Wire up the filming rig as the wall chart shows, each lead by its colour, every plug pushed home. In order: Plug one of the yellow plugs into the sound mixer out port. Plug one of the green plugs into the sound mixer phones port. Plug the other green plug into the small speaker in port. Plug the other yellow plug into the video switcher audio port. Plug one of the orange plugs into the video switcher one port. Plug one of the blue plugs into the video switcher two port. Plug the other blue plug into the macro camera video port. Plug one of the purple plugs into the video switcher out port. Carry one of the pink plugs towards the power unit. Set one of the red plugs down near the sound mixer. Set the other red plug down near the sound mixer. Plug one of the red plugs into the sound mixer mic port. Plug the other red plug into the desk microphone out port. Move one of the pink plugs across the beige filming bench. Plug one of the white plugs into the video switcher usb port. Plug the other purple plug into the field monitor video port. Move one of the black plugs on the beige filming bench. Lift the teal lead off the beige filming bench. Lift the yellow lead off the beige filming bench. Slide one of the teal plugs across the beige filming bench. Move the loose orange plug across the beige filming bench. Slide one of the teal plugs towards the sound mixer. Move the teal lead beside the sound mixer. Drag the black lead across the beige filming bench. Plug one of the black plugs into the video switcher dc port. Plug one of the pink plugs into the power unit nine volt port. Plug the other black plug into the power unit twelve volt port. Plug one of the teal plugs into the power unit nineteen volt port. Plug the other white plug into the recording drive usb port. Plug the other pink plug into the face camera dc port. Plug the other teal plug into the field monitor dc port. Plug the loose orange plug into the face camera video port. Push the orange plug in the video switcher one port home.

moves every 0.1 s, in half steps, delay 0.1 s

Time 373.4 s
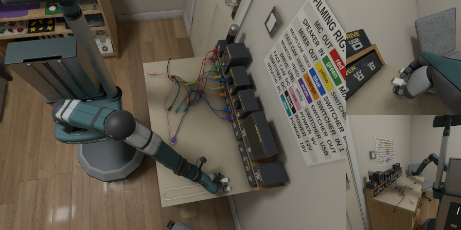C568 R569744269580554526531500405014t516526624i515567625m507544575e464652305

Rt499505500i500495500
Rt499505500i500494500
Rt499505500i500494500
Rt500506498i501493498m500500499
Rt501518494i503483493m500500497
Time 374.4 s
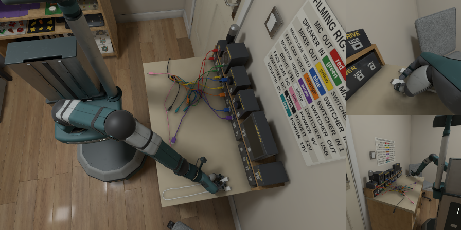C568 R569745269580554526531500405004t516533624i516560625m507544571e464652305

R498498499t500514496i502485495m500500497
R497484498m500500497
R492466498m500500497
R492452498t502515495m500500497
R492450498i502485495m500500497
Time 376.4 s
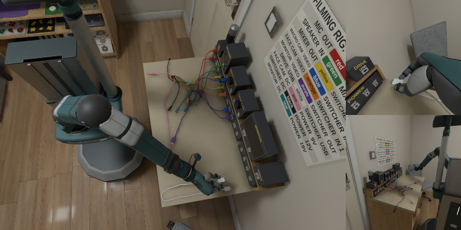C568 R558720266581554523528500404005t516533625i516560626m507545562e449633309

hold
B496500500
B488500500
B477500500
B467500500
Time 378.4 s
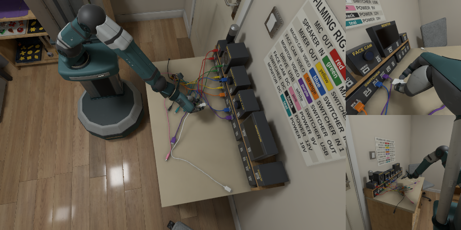C568 R544720357581554524528500404005t516533625i515560626m507545562e435633397

B490500500
hold
hold
hold
R501488475500504500500
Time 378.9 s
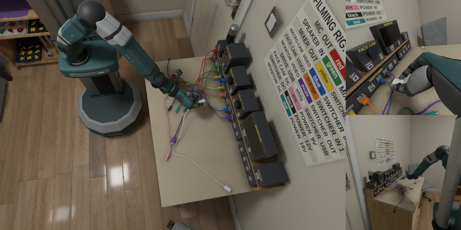C568 R543720361580554524528500404005t516533625i515560626m507545562e434633403

R504480446500508500500
R508484414500512500500t503514495
R517496399499512502500
R535518400499510502500t503516495i503484494
R555540418t502519493i504480492
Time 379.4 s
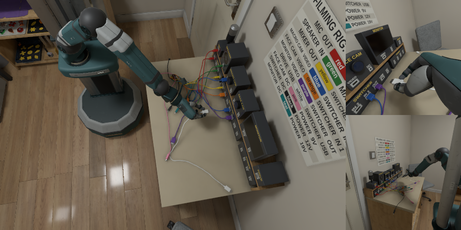C568 R546718343582555517521500402005t517533624i515560626m507545562e435636398

R571562449t502522492i504478491
R582574474500498500500t502525491i504475489
R589572487498496499500t502527489i504472487
R587562490498494499500t503530487i506470485
R571542493
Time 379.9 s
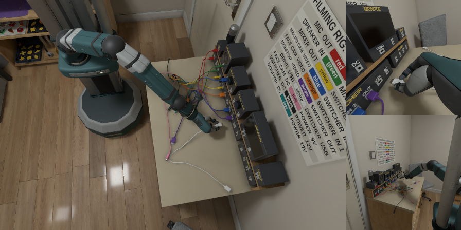C568 R567734334581556518522500402004t517533624i516560626m507545562e449660389

R552522494499498497500
R530506497
hold
R500498500500500500500t502527489i506473487
Rt501519493i504479492
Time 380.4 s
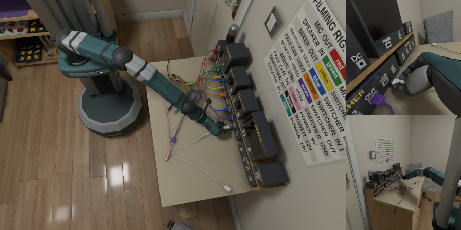C568 R577739333581555520524499403004t517534624i516560625m507545562e455676388

Rt500513496i503485495
hold
hold
R501500503
hold
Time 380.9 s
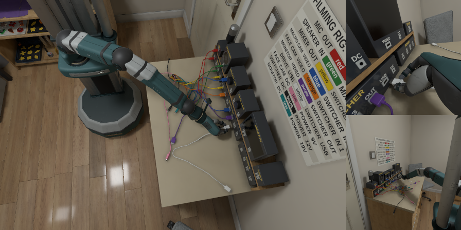C568 R576739333581555520524500403005t517533624i517560626m507545562e455676388

hold
R499498502
hold
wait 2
R506500501499498502500
R511500502497496505500
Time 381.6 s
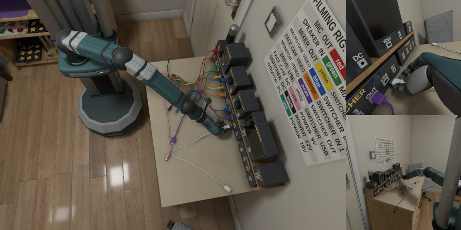C568 R577738333581555520524500403005t517533624i517560626m507545562e455676388

R515500502497496505500
R513498501497496505500
R513498501
R512500500
R509502501
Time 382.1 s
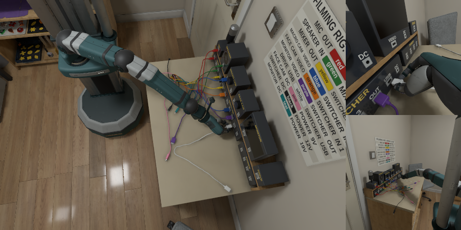C568 R580738334578559521527498404005t517533624i517560626m507545562e456680389

R509498501
hold
Rt503516495i502483494
R502500501t503519494i502480492
Rt504522492i503477490
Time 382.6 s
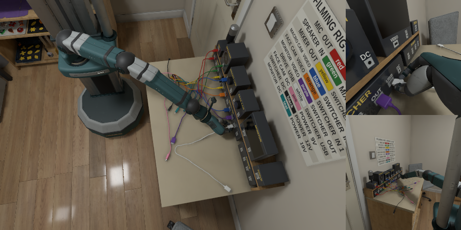C568 R581738334578559521527499404005t516533624i516560626m507545562e456683389

Rt504525490i505475489
R502500501500500500500t504529487i506471486
R504500505t504530487i506470486
R508502510500498500500i506470485
R512502512
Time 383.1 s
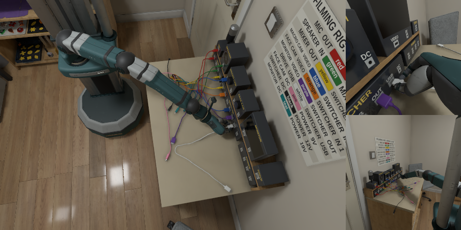C568 R582738334578559521527499404004t516534624i516560625m507545562e457683389

R514502515500498500500
R516504521500496500500
R517504522
R517504522
hold
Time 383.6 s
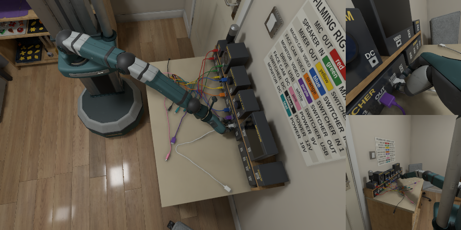C568 R583738336578559522528498404004t517534624i515561626m507545562e457685389

hold
Rt504527489
Rt503520492i505475490
R509502512t501507498i502491498
R507502509t500499500i500501500
R503502506500500500500t500496500i500502500
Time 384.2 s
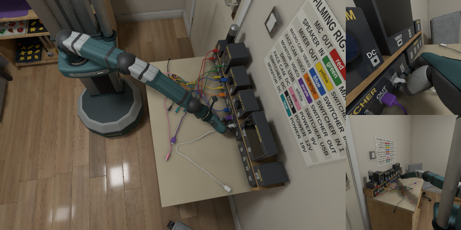C568 R583738336578559522528498404004t516535624i515564626m507545562e457685390

R497498501t500494500i500503499
R485488498500502500500t500491501i501503499m500498503
R473476496m499499508
R462472494500504500500t499496500m499499509
R451472492i500499500m500501507
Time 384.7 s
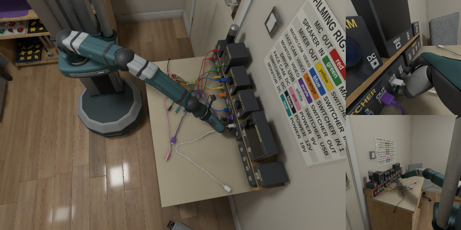C568 R580735336578559521528498404015t516527625i515569625m506543567e456679390

R431466492500506500500m500500502
R412458492500506500500m500500502
R402452494502508501500m500500502
R402454494501508503500
R415460494501506503500m500500502
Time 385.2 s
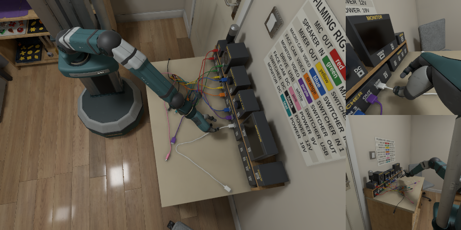C568 R559725333580558516521498402015t515526624i516568626m506543573e446655390

R436470495499506502500m500500501
R465484496
hold
R500500500502500501500
hold
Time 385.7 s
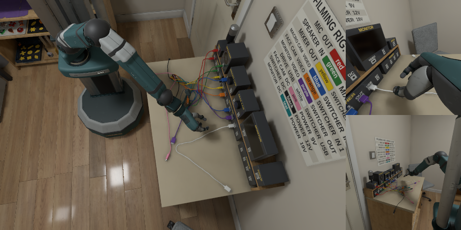C568 R548720332580559514518498402015t515526624i516568625m507543574e438643392

hold
hold
B507500500
B520500500
B536500500
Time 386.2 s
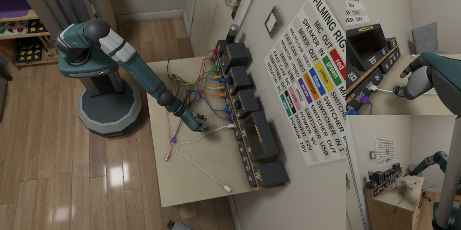C568 R548720331580559514518498402015t515526624i516568625m507543574e438643391

B548500500
B557500500
B561500500
B562500499
B558500499
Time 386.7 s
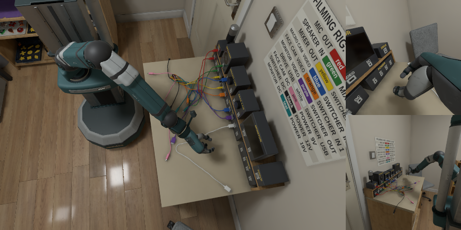C568 R553720303580559514518499402015t515526624i516568625m507543574e442643366

B550500499
B538500500
B523500500
B510500500
hold
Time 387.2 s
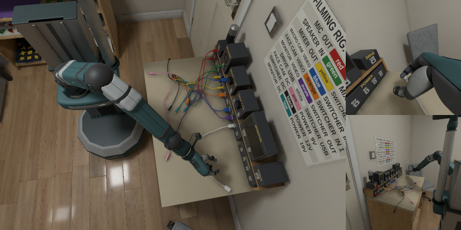C568 R556721283580559514518499402015t515526624i516568625m507543574e446643344

hold
hold
R486502508518508506500t500499501i500501500
R472506521540516512500
R456508532559528518500t500499500
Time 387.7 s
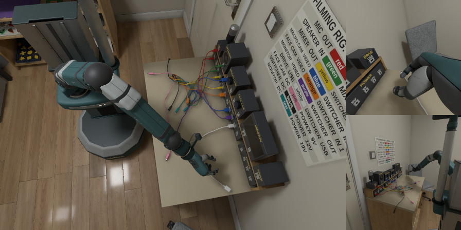C568 R554721284579559516515508401016t515525624i516569626m507543574e445642343

R446512538571538525500
R440512544576548533500
R438512547573554538500
R438510547565558543500
R439510548559560546500
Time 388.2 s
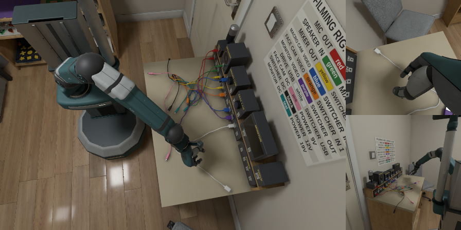C568 R539724295572565525469561427017t515525624i516569626m506543574e441635347

R440510551553562552500
R440512551545564559500
R443510550537566563500
R445510551530564568500
R446512552520562572500
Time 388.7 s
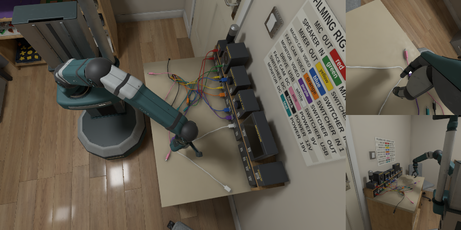C568 R523727308547586519414550488017t515525624i516569626m506543574e446641347

R449512547511556572500
R462510538504542560500
R473508526502528545500
R485506514499514525500
R494504506501504510500
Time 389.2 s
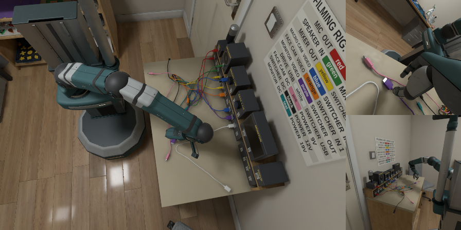C568 R511730317506599513404502527017t515525624i516569626m506543574e458657345

hold
hold
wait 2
R499500497
hold
R499502497
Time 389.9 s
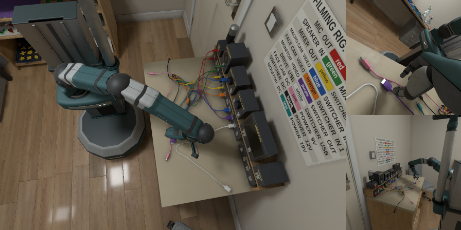C568 R511730317504599514404500527017t515525624i516569626m506543574e459660345

hold
hold
hold
R501518503
R504538505
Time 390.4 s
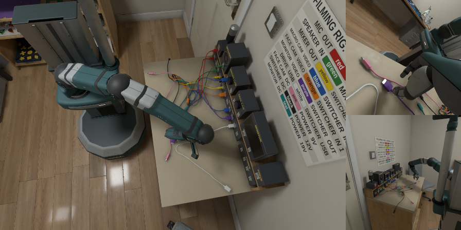C568 R511731317504599514404500527017t515525624i516569626m506543574e459660345

R506550506500498500500
R506552506
R502544504
R502532501
R500518500
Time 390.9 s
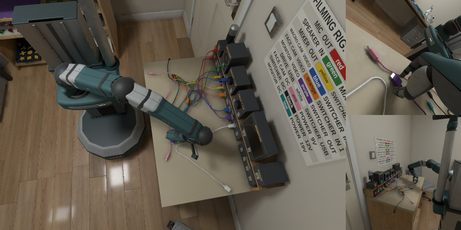C568 R512743318503599514404500526017t515525624i516569626m506543574e461665345

R500506500
hold
Ri499500500
hold
Rt500505500i499496500
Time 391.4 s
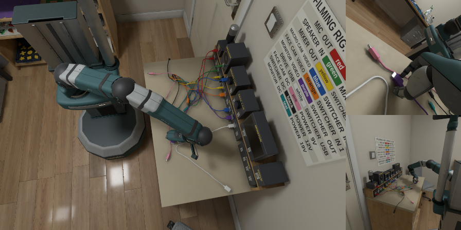C568 R512743318503599514404499526017t515525624i516569625m506543574e462666344

hold
Ri500495500
Rt500504500i500494500
Ri500499500
Rt500503500
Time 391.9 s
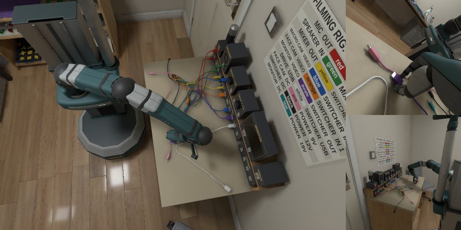C568 R512743319503599514404499526010t515530624i515567626m507543574e462666345

Rt500503500i500499499
Rt500504500
hold
Rt500502499i500495499
Rt501511496i502486496m500500498
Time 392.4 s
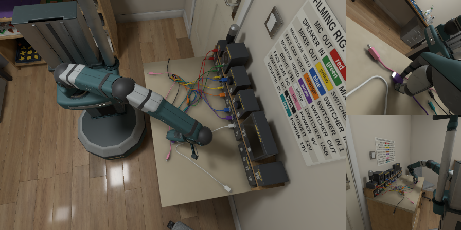C568 R512743319503599514404499526007t515534624i515568625m507543574e462666345

Rt502520492i503477493m500500497
Rt502522491i504475491m500500497
Rm500500497
Rm500500497
Rm500500497
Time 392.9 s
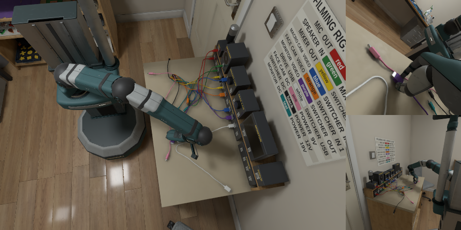C568 R512744319503599514404499526004t515536623i515566625m507543570e462666345

R501502498m500500497
R502486497
R502468497m500500497
R499456497
R498458499t503521492m500500497
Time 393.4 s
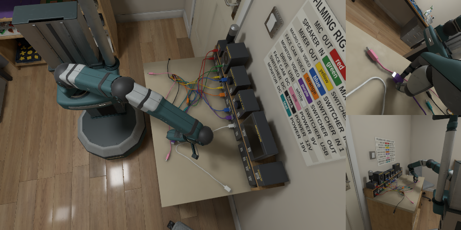C568 R512739318504599514404500526004t515536623i515566625m507544566e461665345

R498476499
hold
Rm500501499
hold
hold
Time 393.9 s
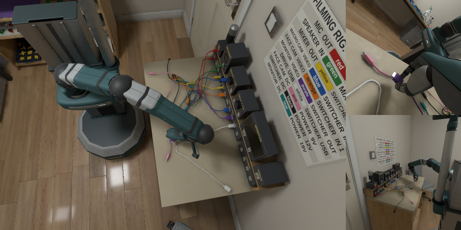C568 R512735318504599514404500527004t515536624i515566625m507544563e460662345

hold
R505488503505486487500
R513476505511468474500
R518466508516450461500
R523468511518436453500
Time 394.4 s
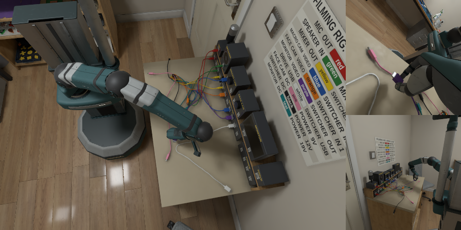C568 R514732319513597520401511512004t515536624i515566625m507544563e458657346

R528476512516426449500
R530488513510422450500
R532498512505420452500
R532500512501418454500
R534500513496416459500
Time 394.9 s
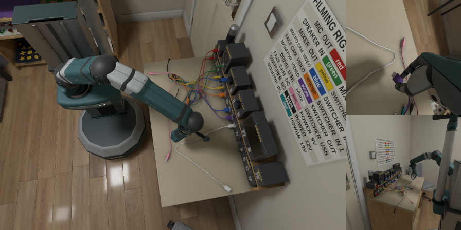C568 R522728323529583547428551454004t515536624i515566625m507544563e450642351

R536500514491414460500
R538500515484414463500
R537498517481416466500
R537498517477416468500
R537498519472416469500
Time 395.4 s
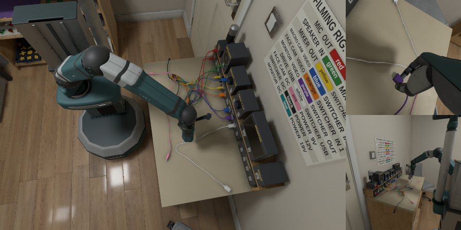C568 R531728327515582556499557418004t515536624i515566625m507544563e445635355

R536498521466416471500
R537500524462418473500
R534508525459420476500
R535520527456424476500
R535540527455430478500
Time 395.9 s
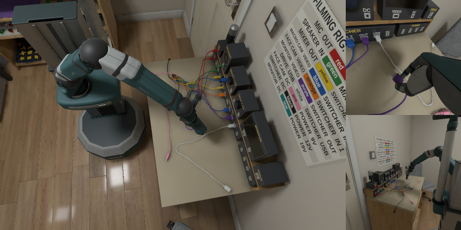C568 R540729332501595532569522431004t515536624i515566625m507544563e443632359

R535556527459440483500
R531564523475464488500
R523560516493492491500
R514540508514520487500
R506518501527540481500
